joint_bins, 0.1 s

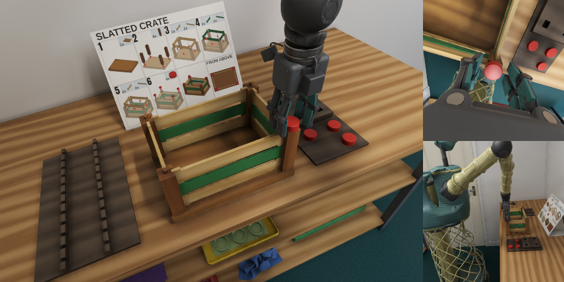R joints 132 33 26 136 91 40 -85, 506 -184 979, 1 0 -100, -21 -98 0, 52. Torso joints 754. Base. Camera 231 170 1361, 61 -35 -71, -57 -82 -9

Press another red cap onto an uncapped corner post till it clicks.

128 128 128 128 128 128 128 118 128 128 128 128
